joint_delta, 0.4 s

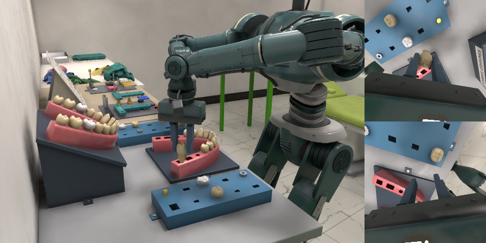R joints 77 49 -84 122 -99 91 -48, 371 -166 104, 0 1 -100, -86 -51 0, 39. L joints 101 35 -110 88 -80 77 -81, 513 176 132, 0 0 -100, 75 -66 0, 28. Torso joints 431. Base. Camera 799 886 469, -35 -88 -33, -92 38 -2

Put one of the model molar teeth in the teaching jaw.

R475595514537492490690500 L496440523583487496375494 B500500500
